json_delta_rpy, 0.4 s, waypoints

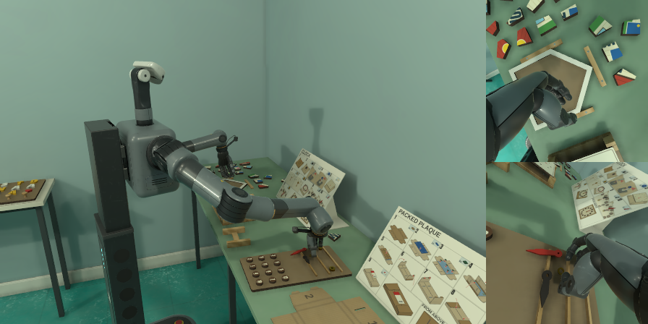R 553 -409 24, 1 -1 -100, 59 80 0, 13, tips 18 26 107, 26 67 109, 6 44 75, -13 40 66. L 600 356 108, 9 -71 -70, -8 -71 70, 29, tips 17 -24 124, 26 -69 125, 6 -70 125, -15 -70 121. Base. Camera -291 -1381 830, 46 83 -32, 87 -49 -2

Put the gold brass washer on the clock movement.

{"right": {"position": {"x": -2.8, "y": -1.6, "z": -13.2}, "rotation": {"roll": 0.7, "pitch": 0.1, "yaw": -3.0}, "thumb": {"thumb_x": -0.1, "thumb_y": 0.0, "thumb_z": -0.3}, "index": {"index_x": -0.2, "index_y": -0.2, "index_z": -0.2}, "middle": {"middle_x": 0.0, "middle_y": 0.0, "middle_z": 0.1}, "ring": {"ring_x": 0.0, "ring_y": 0.0, "ring_z": 0.1}}, "left": {"position": {"x": -0.2, "y": -0.1, "z": 0.2}, "thumb": {"thumb_x": 0.1, "thumb_y": -0.1, "thumb_z": 0.0}, "index": {"index_x": 0.3, "index_y": -0.7, "index_z": 0.0}, "middle": {"middle_x": 0.0, "middle_y": 0.2, "middle_z": -0.1}, "ring": {"ring_x": -0.3, "ring_y": 0.0, "ring_z": 0.0}}}
